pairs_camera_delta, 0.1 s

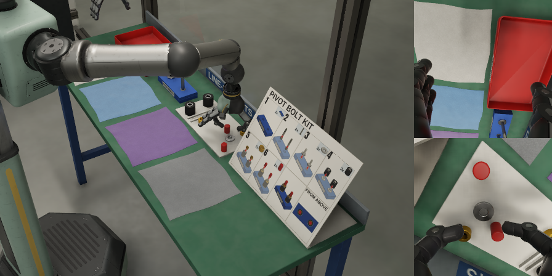R 81 -33 1859, 0 76 64, -95 -20 23, 46, tips 0 -33 129, 23 103 129, 0 31 131, -23 103 129. L -398 -529 2195, -1 77 64, 85 -33 40, 126, tips 0 76 145, 23 -74 147, 0 -74 147, -23 -74 147. Base. Camera 1224, 0 -77 -64

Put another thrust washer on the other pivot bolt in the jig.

R: position x=+0 y=+1 z=+2 grip=+1 thumb thumb_x=+0 thumb_y=-1 thumb_z=+0 index index_x=+0 index_y=+0 index_z=+0 middle middle_x=+0 middle_y=+0 middle_z=+0 ring ring_x=+0 ring_y=-1 ring_z=+0 | L: position x=+0 y=+0 z=+0
